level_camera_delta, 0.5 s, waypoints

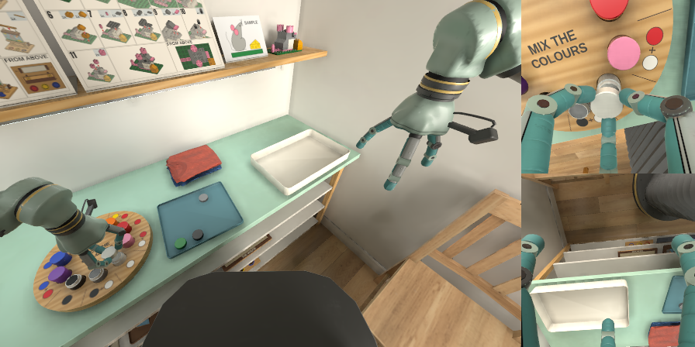R 302 268 319, 0 100 0, -100 0 -1, 142, tips 0 -82 147, 71 41 147, -71 41 147. L -432 519 216, 0 100 0, 65 0 76, 31, tips 0 22 145, 22 -11 146, -20 -11 145. Base. Camera 1382, 0 69 72, 100 0 0

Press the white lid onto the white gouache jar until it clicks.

R500500500500500500500 L502525501500500500485t500486494i480511490m518509491 B500500500
